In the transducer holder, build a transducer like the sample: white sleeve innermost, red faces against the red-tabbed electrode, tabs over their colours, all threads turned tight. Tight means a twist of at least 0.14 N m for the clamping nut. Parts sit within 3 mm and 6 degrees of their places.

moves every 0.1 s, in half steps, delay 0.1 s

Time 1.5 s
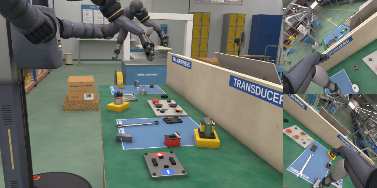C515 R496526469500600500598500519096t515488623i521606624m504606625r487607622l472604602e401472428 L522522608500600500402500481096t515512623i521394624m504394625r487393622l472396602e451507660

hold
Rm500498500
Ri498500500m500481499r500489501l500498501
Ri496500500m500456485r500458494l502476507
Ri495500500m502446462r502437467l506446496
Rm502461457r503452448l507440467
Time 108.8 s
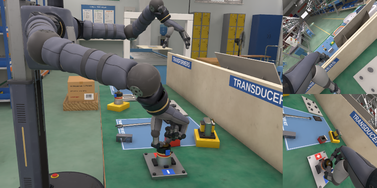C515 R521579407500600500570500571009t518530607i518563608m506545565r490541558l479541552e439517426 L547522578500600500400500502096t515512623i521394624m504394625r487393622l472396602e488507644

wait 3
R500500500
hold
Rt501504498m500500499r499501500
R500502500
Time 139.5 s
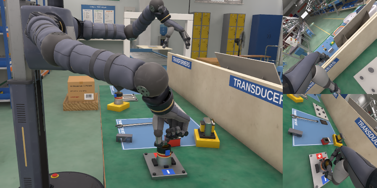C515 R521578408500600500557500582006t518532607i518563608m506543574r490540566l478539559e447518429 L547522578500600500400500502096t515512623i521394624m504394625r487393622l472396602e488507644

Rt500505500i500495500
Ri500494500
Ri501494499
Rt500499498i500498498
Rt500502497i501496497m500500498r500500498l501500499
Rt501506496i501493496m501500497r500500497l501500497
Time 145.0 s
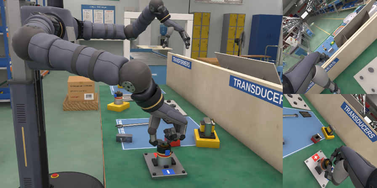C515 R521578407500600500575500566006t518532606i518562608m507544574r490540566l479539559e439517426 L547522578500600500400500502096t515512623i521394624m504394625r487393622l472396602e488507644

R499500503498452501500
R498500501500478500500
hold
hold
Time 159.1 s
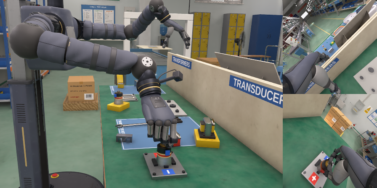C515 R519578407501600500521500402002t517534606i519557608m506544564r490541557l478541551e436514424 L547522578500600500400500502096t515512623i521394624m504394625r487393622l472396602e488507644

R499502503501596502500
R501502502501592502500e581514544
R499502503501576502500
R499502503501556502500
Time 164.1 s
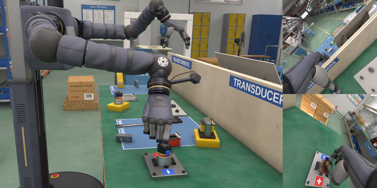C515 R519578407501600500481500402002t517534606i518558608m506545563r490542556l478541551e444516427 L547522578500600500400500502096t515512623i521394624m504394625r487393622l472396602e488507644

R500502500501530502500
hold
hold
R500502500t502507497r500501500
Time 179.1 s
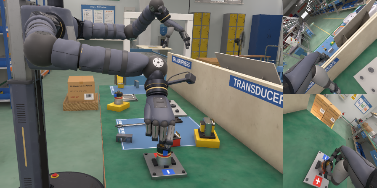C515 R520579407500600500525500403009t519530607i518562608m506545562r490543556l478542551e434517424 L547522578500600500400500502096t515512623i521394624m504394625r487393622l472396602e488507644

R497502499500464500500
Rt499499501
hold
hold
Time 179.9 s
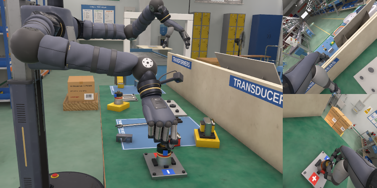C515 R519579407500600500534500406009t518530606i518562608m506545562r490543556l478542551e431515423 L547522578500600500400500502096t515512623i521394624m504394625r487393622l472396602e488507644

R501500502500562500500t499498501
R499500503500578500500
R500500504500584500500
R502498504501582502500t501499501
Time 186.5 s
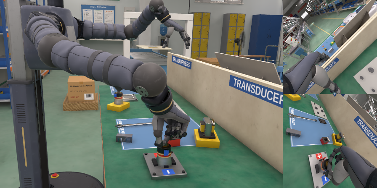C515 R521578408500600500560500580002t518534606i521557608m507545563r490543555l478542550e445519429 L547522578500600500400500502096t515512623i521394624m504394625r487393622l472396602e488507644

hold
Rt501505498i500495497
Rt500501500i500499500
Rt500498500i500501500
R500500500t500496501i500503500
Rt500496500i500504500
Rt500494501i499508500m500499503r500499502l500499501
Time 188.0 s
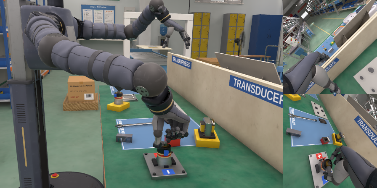C515 R521578408500600499561501579011t518528606i518566608m507543574r490541565l479539559e444519428 L547522578500600500400500502096t515512623i521394624m504394625r487393622l472396602e488507644

R499490498500530500500
R498488496502542499500m500500501
R500490491502550499500
R501494484500552500500
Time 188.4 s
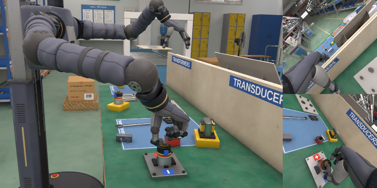C515 R521576406499600500582500557011t518528606i518566608m507543574r490540566l479539560e434516424 L547522578500600500400500502096t515512623i521394624m504394625r487393622l472396602e488507644

R502498479500552500500
R502500477499552498500
R501504479499544498500
R500512487500532500500
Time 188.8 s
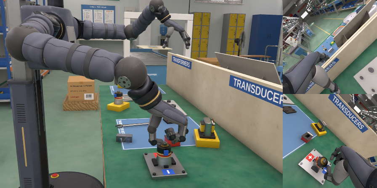C515 R521576402500600500597500523011t518528606i518566608m507543574r490540566l479539560e426513421 L547522578500600500400500502096t515512623i521394624m504394625r487393622l472396602e488507644

R501520493500518500500
R501524497
R500524500
R500518500500500500500
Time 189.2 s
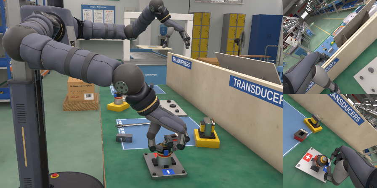C515 R521581401500600500599500515011t518528606i518566608m507543574r490540566l479539560e426514421 L547522578500600500400500502096t515512623i521394624m504394625r487393622l472396602e488507644

R500510500
hold
hold
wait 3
R501500502500492500500e505496502
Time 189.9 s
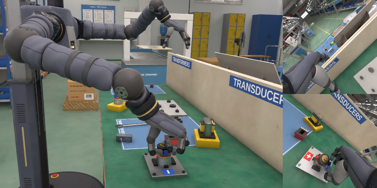C515 R521582401500600500599500515011t518528606i518566608m507543574r490540566l479539560e426515421 L547522578500600500400500502096t515512623i521394624m504394625r487393622l472396602e488507644

R504500503500484500500
R505498502500480500500
R505500502500478500500
R505500502500478500500
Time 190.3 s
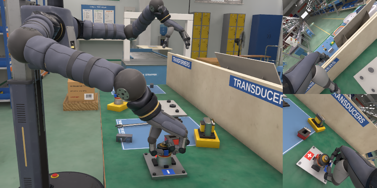C515 R522582401500600500596500527011t518528606i518566608m507543574r490540566l479539560e430516423 L547522578500600500400500502096t515512623i521394624m504394625r487393622l472396602e488507644

R505500504500480500500
R504498503500484500500
R505498502500486500500
R504500503
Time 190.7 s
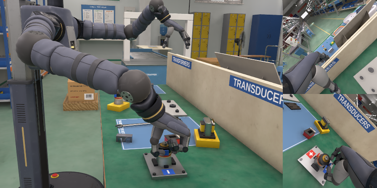C515 R523582401500600500591500541012t518528606i518566608m507543574r490540566l479539560e434518424 L547522578500600500400500502096t515512623i521394624m504394625r487393622l472396602e488507644

Rt499500500
hold
hold
hold
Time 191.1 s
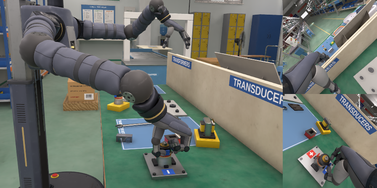C515 R523582402500600500591500542012t517528606i518566608m507543574r490540566l479539560e435518424 L547522578500600500400500502096t515512623i521394624m504394625r487393622l472396602e488507644

R503500501500494500500t500501500
R503500501500490500500
R503500501500488500500
R504500503500490500500
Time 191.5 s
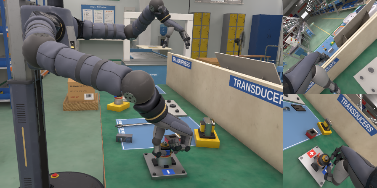C515 R523582402500600500588500548012t517528607i518566608m507543574r490540566l479539560e437519425 L547522578500600500400500502096t515512623i521394624m504394625r487393622l472396602e488507644

R504500503500494500500
hold
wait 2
Rt501502500
hold
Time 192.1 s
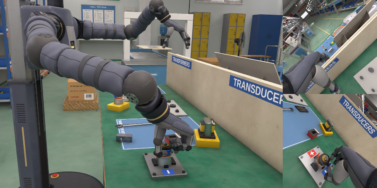C515 R524582402500600500586500550012t518528607i518566608m507543574r490540566l479539560e438519426 L547522578500600500400500502096t515512623i521394624m504394625r487393622l472396602e488507644

hold
R497496499
R495492498
R496484497500498500500t500501499
R497478499500496500500
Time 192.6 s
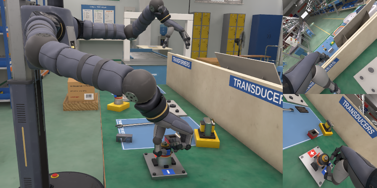C515 R523581401500600500586500551010t518529607i518566608m507543574r490540566l479539560e438519425 L547522578500600500400500502096t515512623i521394624m504394625r487393622l472396602e488507644

R498476501500496500500t500499500
R498476501501494502500
R496484506500482500500
R495492516500470500500
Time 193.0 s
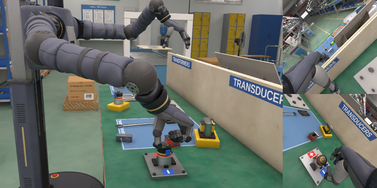C515 R523576402500600500582500558011t518528606i518566608m507543574r490540566l479539560e439517426 L547522578500600500400500502096t515512623i521394624m504394625r487393622l472396602e488507644

R493496522500462500500
R491498522500460500500
R491504518500466500500
R494510514499474503500
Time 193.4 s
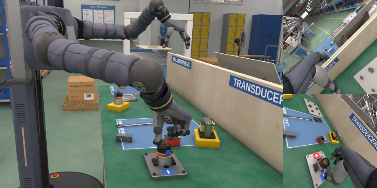C515 R521576406500600500563500578011t518528606i518566608m507543574r490540566l479539560e444518428 L547522578500600500400500502096t515512623i521394624m504394625r487393622l472396602e488507644

R496512509499486503500
R497510504500496500500
R500506500
R500502500
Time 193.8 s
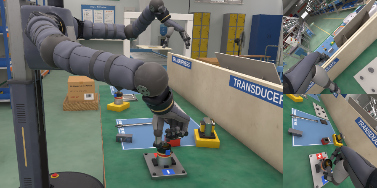C515 R521578407500600500558500582011t518528606i518566608m507543574r490540566l479539560e446519429 L547522578500600500400500502096t515512623i521394624m504394625r487393622l472396602e488507644

hold
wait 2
Rt500505500i500495500
hold
Ri501495500
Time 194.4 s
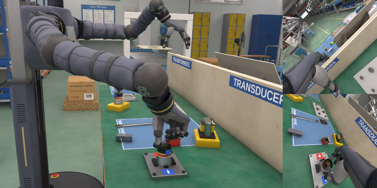C515 R521578408500600500558500582007t518531607i518563608m507543574r490540566l479539560e446519429 L547522578500600500400500502096t515512623i521394624m504394625r487393622l472396602e488507644

Ri501495500
Rt500501500i501495500
Rt500502500i500495500
Rt500499500i500499500
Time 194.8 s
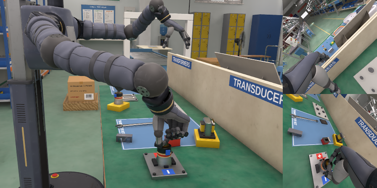C515 R521578408500600500558500582002t518533607i519558608m507543574r490540566l479539560e446519429 L547522578500600500400500502096t515512623i521394624m504394625r487393622l472396602e488507644

Rt501507496i502492495m500500498r500500499l500501499
Rt502516490i504485489m500500497r500500497l501500497
Rt503522486i504480485m500500497l501500497
R499500498500512500500m500500497r500500497l501500497
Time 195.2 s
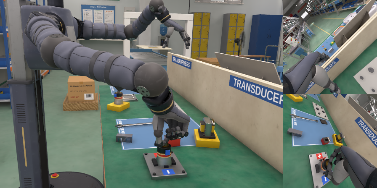C515 R521578408500600500558500582002t518534606i518558608m507543572r490540564l479539558e446519429 L547522578500600500400500502096t515512623i521394624m504394625r487393622l472396602e488507644

R499500498500536500500t503523485i505478484m500500497r500500497l501500497e443488473
R499500498500560500500m500500497r500500497
R496500497500580500500m500500497r500500497l500500498
R496500497500586500500
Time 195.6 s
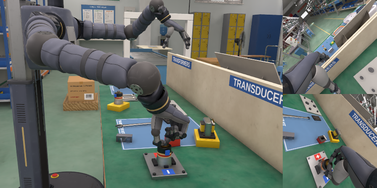C515 R521578407499600499581501558001t518534607i519558608m507544568r490540560l479539554e431516423 L547522578500600500400500502096t515512623i521394624m504394625r487393622l472396602e488507644

R497502499499578498500m500500497r500501497l500501498
R499502498499570498500
R499502498502566499500m500500497
R497502499502564499500m500501498r499501499l500501499
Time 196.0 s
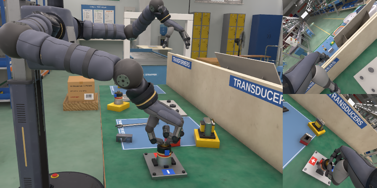C515 R520578407499600500600501504001t518535607i519558608m507544565r490541558l479540552e421511420 L547522578500600500400500502096t515512623i521394624m504394625r487393622l472396602e488507644

R497502499500562500500
R497502499500562500500
R497502499500570500500m500501499r500501499l500501499
R497502499498578501500
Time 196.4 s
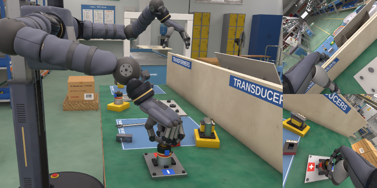C515 R520578407500600501591501458002t517535607i519558608m507545563r490542557l478541551e420510420 L547522578500600500400500502096t515512623i521394624m504394625r487393622l472396602e488507644

R497500499498572501500
R499500498500562500500
R499500498500556500500e533508508
R497500499500552500500
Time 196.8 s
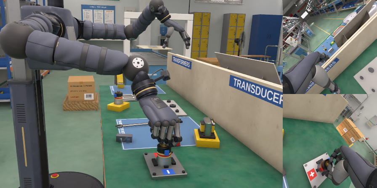C515 R520578407500600501558501418002t517535607i519558609m507545562r490542556l478542551e427513421 L547522578500600500400500502096t515512623i521394624m504394625r487393622l472396602e488507644

R498502501500552500500
R498502501498552501500
R497502499499552503500
R497500499501552502500
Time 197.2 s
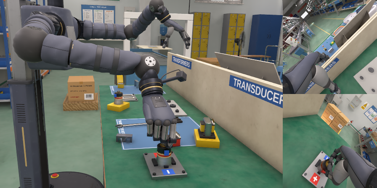C515 R520578407500600500522500402002t517535607i519558609m507545562r490542556l478542551e435516424 L547522578500600500400500502096t515512623i521394624m504394625r487393622l472396602e488507644

R498500501500552500500
R498502501500550500500
R498502501500550500500
R498500501500552500500e543506523
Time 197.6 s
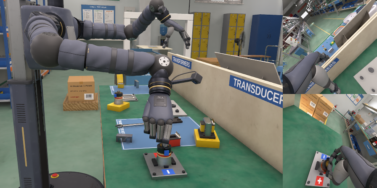C515 R519578407501600500483500401002t516535607i519558609m507545562r490542556l478542551e444519428 L547522578500600500400500502096t515512623i521394624m504394625r487393622l472396602e488507644

R498502501501552502500
R498502501501550502500
R498502501500544500500
R498502501500534500500
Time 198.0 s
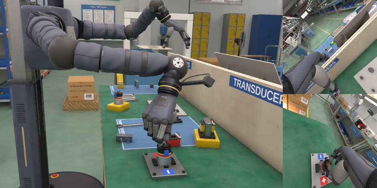C515 R519578408500600500447500415002t516535607i519558609m507545562r490542556l478542551e453521434 L547522578500600500400500502096t515512623i521394624m504394625r487393622l472396602e488507644

R498502501500520500500
hold
hold
hold
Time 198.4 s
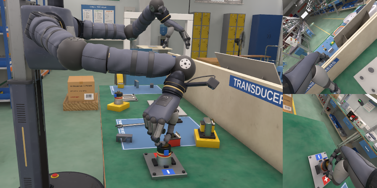C515 R519578408500600500437500422002t516535607i519558609m507545562r490542556l478542551e455521435 L547522578500600500400500502096t515512623i521394624m504394625r487393622l472396602e488507644

hold
R500500500
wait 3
Rt504517490i503483488r500501500
R497500499500496500500t502505497i501494497r500501500
R497502499500476500500t500499500i500501500r500499500
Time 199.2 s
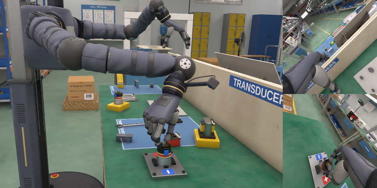C515 R519578408500600500438500421002t516534607i519558609m507545562r490543556l478542551e455521435 L547522578500600500400500502096t515512623i521394624m504394625r487393622l472396602e488507644

R499502498500454500500t500497500i500503500r500499500
R498500496502428499500t499496501i499504500
R498500496502406499500t499496501i499504500
R499500498500398500500t500498500
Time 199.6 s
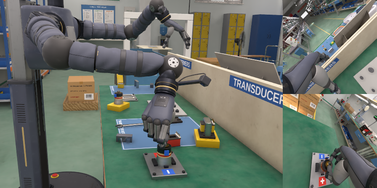C515 R519578407500600501486501401008t516530607i518561609m507545562r490542556l478542551e442519427 L547522578500600500400500502096t515512623i521394624m504394625r487393622l472396602e488507644

R502500499500400500500t500499499i500501500
R503498501500418500500t501501499i500501499m500499504r500500503l500499503
R503498501501438497500t501502500m500498507r500499504
R502498499501466497500t501502500i500500499m500498507r500497504l501498506
